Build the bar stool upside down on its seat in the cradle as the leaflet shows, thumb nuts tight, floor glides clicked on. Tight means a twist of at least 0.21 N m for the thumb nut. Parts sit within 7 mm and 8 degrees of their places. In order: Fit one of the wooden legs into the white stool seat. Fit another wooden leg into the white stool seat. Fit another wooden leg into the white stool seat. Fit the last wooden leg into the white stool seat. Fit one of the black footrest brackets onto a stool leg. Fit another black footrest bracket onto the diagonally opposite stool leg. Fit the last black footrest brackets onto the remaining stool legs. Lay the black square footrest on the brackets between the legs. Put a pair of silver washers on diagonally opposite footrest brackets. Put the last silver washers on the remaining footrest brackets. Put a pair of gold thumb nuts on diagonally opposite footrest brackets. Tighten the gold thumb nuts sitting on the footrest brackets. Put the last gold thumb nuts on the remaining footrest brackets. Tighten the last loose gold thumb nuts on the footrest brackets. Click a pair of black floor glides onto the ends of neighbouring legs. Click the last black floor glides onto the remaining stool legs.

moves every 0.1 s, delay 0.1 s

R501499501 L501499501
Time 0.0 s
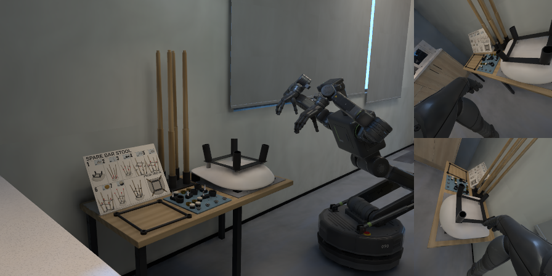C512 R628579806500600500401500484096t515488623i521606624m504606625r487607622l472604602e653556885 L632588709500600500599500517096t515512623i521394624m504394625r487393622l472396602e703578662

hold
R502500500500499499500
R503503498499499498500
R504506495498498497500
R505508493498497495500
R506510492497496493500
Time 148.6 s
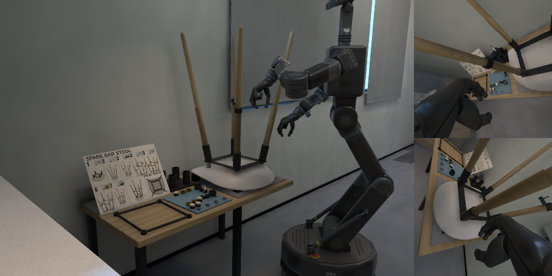C512 R623610787495597522400495497028t515526624i524568625m506568625r490540566l479539560e695551841 L569555698502597475595490471033t515477624i523429625m506430625r490460566l478460559e592525626

B507557450
B508561447
B508564445
B508564444
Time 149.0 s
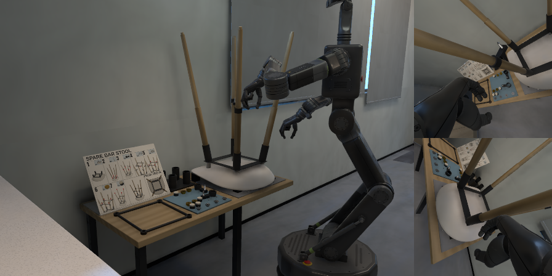C512 R623610772498597523401495512028t515526624i524568625m506568625r490540566l479539560e702551814 L556555692498597475590490457033t515477624i523429625m506430625r490460566l478460559e569525617

B508567442
B508568441
B509570439
B509570439
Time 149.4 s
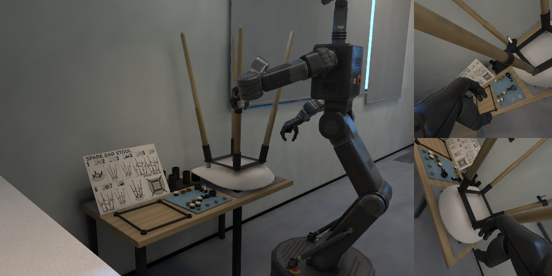C512 R620610754502597523404495528028t515526624i524568625m506568625r490540566l479539560e706551782 L541555686494597476581490442033t515477624i523429625m506430625r490460566l478460559e541525610

B509570439
B509570439
B509571438
B509572438
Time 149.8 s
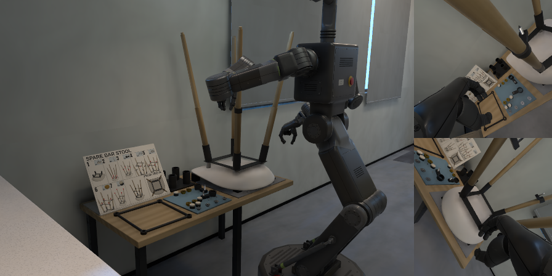C512 R614610735506597522411495545028t515526624i524568625m506568625r490540566l479539560e703551748 L524555684490597477569490428033t515477624i523429625m506430625r490460566l478460559e510525609

B509571438
B510570439
B509569439
B509567441
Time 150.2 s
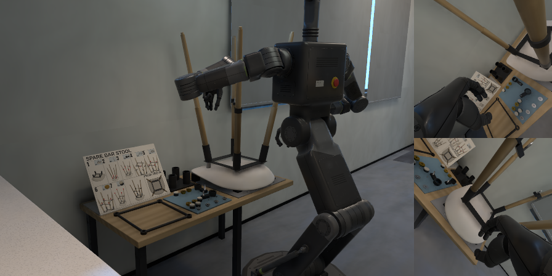C512 R605610718510597521421495561028t515526624i524568625m506568625r490540566l479539560e695551715 L506555684486597480555490417033t515477624i523429625m506430625r490460566l478460559e479525614

B508566442
B508565444
B508563446
B507560448
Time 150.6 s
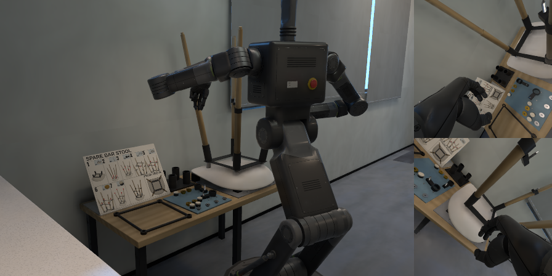C512 R593610705514597518433495574028t515526624i524568625m506568625r490540566l479539560e682551685 L491555688483597482540490409033t515477624i523429625m506430625r490460566l478460559e451525623

B507558450
B506556451
B506553454
B506549457
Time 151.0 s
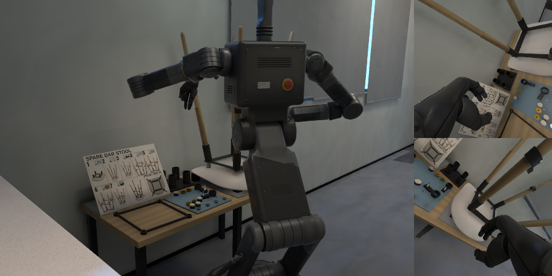C512 R581610694516597516444495583028t515526624i524568625m506568625r490540566l479539560e666551662 L477555693480597485525490404033t515477624i523429625m506430625r490460566l478460559e429525635

B505546460
B504542463
B504539466
B504535470
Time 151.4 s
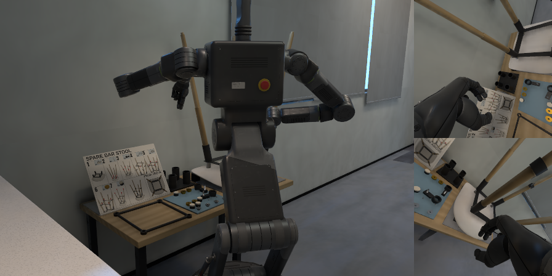C512 R571610687518597514455496589028t515526624i524568625m506568625r490540566l479539560e651551645 L467555699479597488514490401033t515477624i523429625m506430625r490460566l478460559e412525647

B503531473
B503527477
B502523480
B501518484
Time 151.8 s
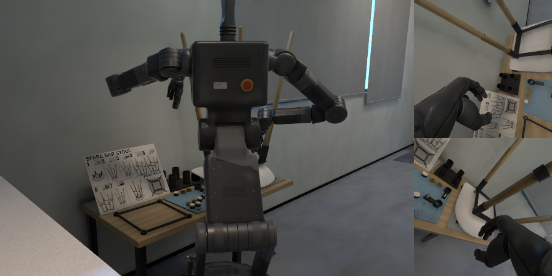C512 R563610684519597513462496593028t515526624i524568625m506568625r490540566l479539560e639551635 L461555703478597489505490401033t515477624i523429625m506430625r490460566l478460559e402525656

B501514487
B501510492
B501505495
hold
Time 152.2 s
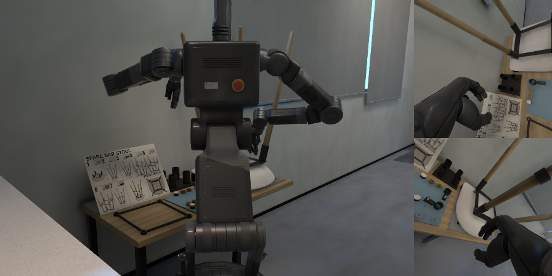C512 R559610682520597512466496594028t515526624i524568625m506568625r490540566l479539560e634551630 L458555706477597490502490400033t515477624i523429625m506430625r490460566l478460559e397525661

hold
hold
hold
hold
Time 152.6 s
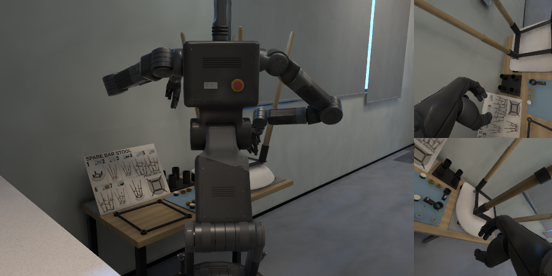C512 R560610682520597512466496594028t515526624i524568625m506568625r490540566l479539560e633551630 L458555706477597490501490400033t515477624i523429625m506430625r490460566l478460559e397525661

hold
hold
hold
R500501500e499504496 L500501500e501505500
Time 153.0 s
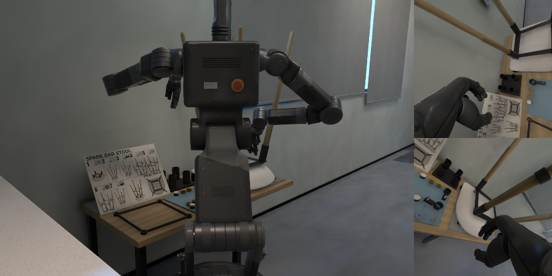C512 R559610682520597512466496594028t515526624i524568625m506568625r490540566l479539560e633551630 L458555706477597490501490400033t515477624i523429625m506430625r490460566l478460559e397525661

R500507500e497514488 L500507500e503517499
R500515499e495526481 L500515500e506531500
R500523499e493534478 L500524499e507540499
R500528500e491536478 L500529500e506543498
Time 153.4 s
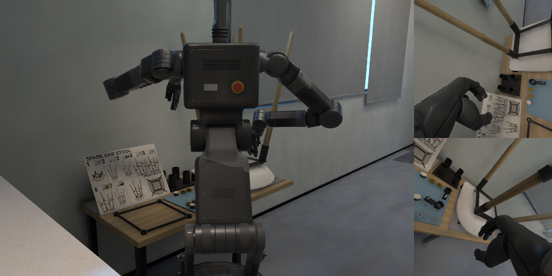C512 R559613682520597511466496594028t515526624i524568625m506568625r490540566l479539560e632556626 L458558706477597490501490400033t515477624i523429625m506430625r490460566l478460559e398531661

R500526500e492533481 L500526500e505538499
R500524500e492531483 L500524501e505536500
R500522501e492530485 L500522500e505534501
R500521501e491531483 L500521500e506535502
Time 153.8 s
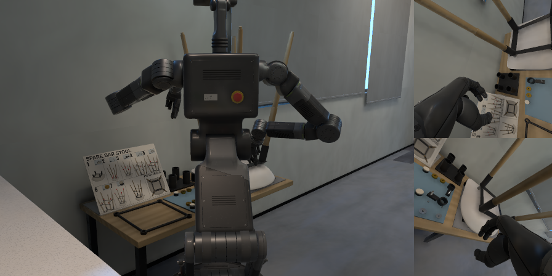C512 R559624682520597511466496594028t515526624i524568625m506568625r490540566l479539560e629570618 L458569706477597490501490400033t515477624i523429625m506430625r490460566l478460559e400547660

R500516501e491531483 L500516500e507533505
R500508500e490525482 L500509500e505523505
Re492513487
L500498501
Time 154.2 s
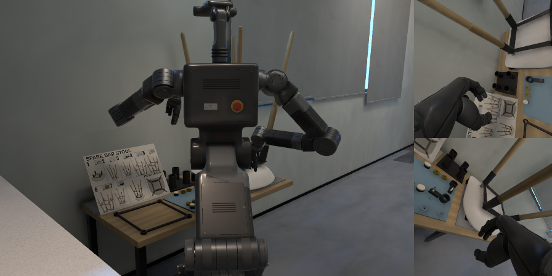C512 R559631682520597511466496594028t515526624i524568625m506568625r490540566l479539560e625582611 L458576706477597490501490400033t515477624i523429625m506430625r490460566l478460559e402560662

hold
hold
hold
R486506504500499500500
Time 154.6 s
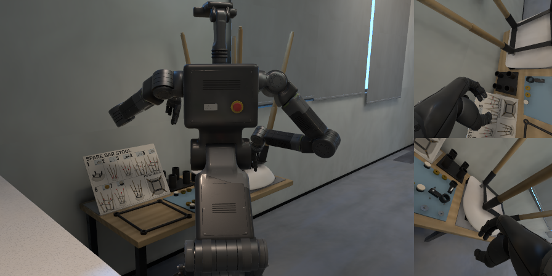C512 R560631682520597512466496594028t515526624i524568625m506568625r490540566l479539560e624583609 L458576706477597490501490400033t515477624i523429625m506430625r490460566l478460559e403560662

R472511508500497501500
R459516511501496501500
R454518512501495501500
R449519512500495501500
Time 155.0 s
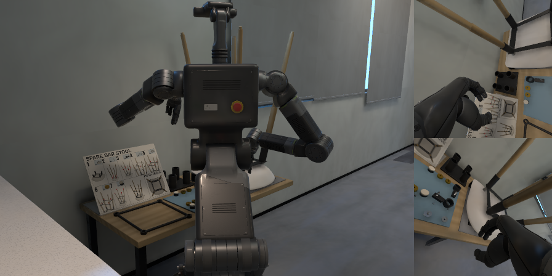C512 R550635684519597513463495593028t515526624i524568625m506568625r490540566l479539560e616590612 L458576706477597490501490400033t515477624i523429625m506430625r490460566l478460559e403560662

R449519512500495501500
R449518512501495501500e459518518
R449517512501495501500e460514519
R449515512500495501500
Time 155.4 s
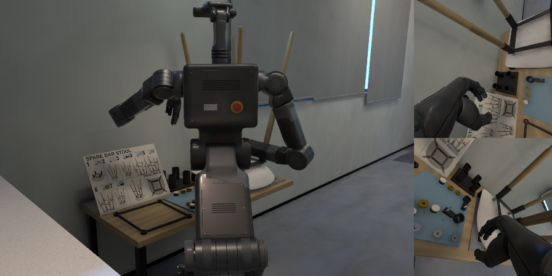C512 R529643689517597515457494590028t515526624i524568625m506568625r490540566l479539560e598599618 L458576706477597490501490400033t515477624i523429625m506430625r490460566l478460559e403560662

R448514512500495501500
R449516512500495501500
R452518511501495501500
R462522509501496501500
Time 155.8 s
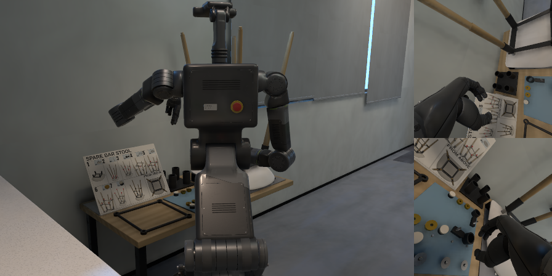C512 R508649694515598516451494587028t515526624i524568625m506568625r490540566l479539560e581603625 L458576706477597490501490400033t515477624i523429625m506430625r490460566l478460559e403560662

R474524506500497501500
R488517502
hold
R501500500
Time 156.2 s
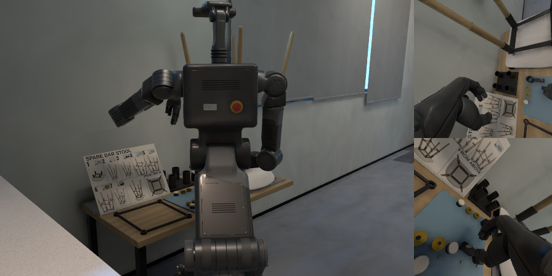C512 R496658697514598516447494585028t515526624i524568625m506568625r490540566l479539560e570604629 L458576706477597490501490400033t515477624i523429625m506430625r490460566l478460559e403560662

hold
hold
hold
R501511500
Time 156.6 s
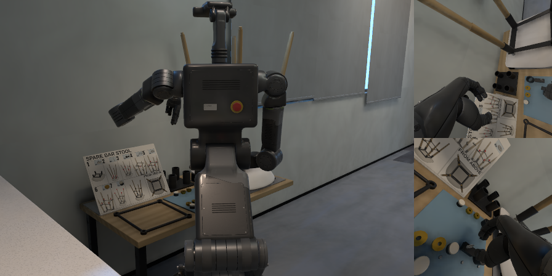C512 R496658697514598517447493585028t515526624i524568625m506568625r490540566l479539560e570604629 L458576706477597490501490400033t515477624i523429625m506430625r490460566l478460559e403560662

R501523500e498500503
R501530500
R500528500
R500524500
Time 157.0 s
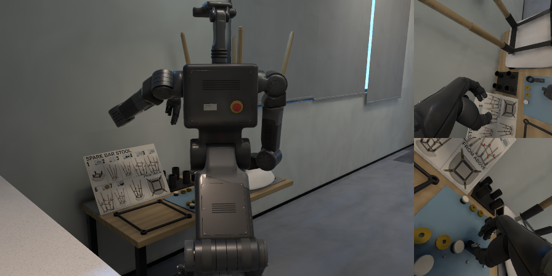C512 R496666697514598517447493585028t515526624i524568625m506568625r490540566l479539560e569604630 L458576706477597490501490400033t515477624i523429625m506430625r490460566l478460559e403560662

R501518500
R501509500
hold
hold
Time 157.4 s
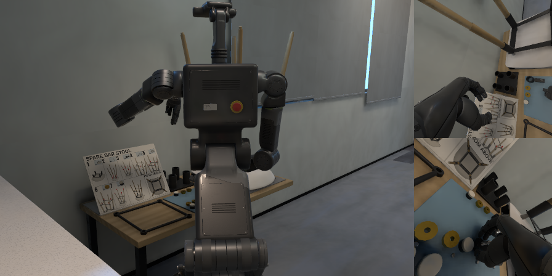C512 R496674697514598517447493585028t515526624i524568625m506568625r490540566l479539560e567604630 L458576706477597490501490400033t515477624i523429625m506430625r490460566l478460559e403560662

Rt500503500i500499500m500497500
Rt500506500i500496500m500495500
Rm500495500
Rt500502500i500496500m500495500
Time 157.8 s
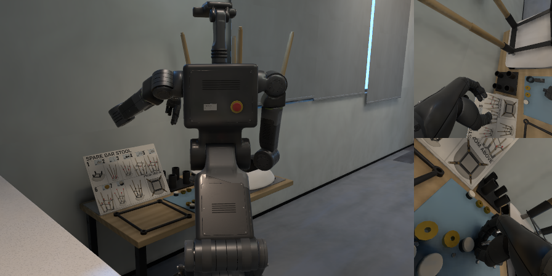C512 R496674697514598517447493585023t515528624i524567625m506566626r490540566l479539560e567604630 L458576706477597490501490400033t515477624i523429625m506430625r490460566l478460559e403560662

Rt500499500i500496501m500499500
Ri500498500
Rt501511497i499498499m500495498r500500499l500500499
Rt502520494i499494497m500491496r500500497l500500497
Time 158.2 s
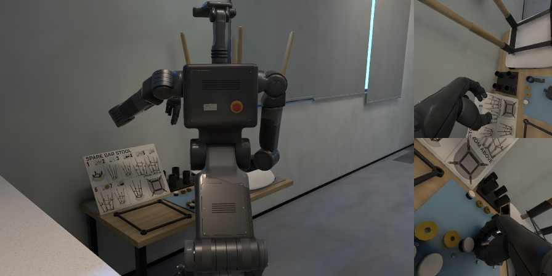C512 R496674697514598517447493585021t515528625i524563626m506564626r490540566l479539560e567604630 L458576706477597490501490400033t515477624i523429625m506430625r490460566l478460559e403560662

Rt502526491i499490497m499488495l501500497
Rt502524492i499490497m499487495r500500497
Ri498489497r500500497l501501498
Ri498489496m500487494r500500497l501500498
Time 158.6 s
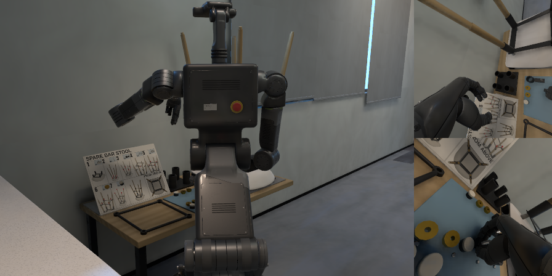C512 R496674697514598517447493585017t516532624i524563625m506563626r490540563l479539557e567604630 L458576706477597490501490400033t515477624i523429625m506430625r490460566l478460559e403560662

Rr500500497l500500498
Rr500500497l500500498
R500493500 L501503500500501500500t500498500i500499500
R500481500r500501497l500501498 L502510501501502500500t501492499i500502500m500503500r500500499l501500499e492495494
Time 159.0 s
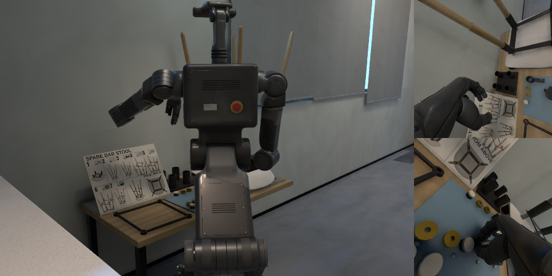C512 R496674697514598517447493585017t516531624i523563625m507563625r490540560l479540554e567604630 L458576706477597490501490400033t515477624i523429625m506430625r490460566l478460559e403560662

R501471500 L502519502501503500500t500498500i500501500m500502500r500500501l501500500e489495490
R501466500 L502525502501504500500t500495499i500502500m500502500r499500500e490500487
R503465499t502523491i499490497r499501499l500501499 L503531502501506499500t500502500m500500501r500500501
R507462498 L503533502502506499500m500499500
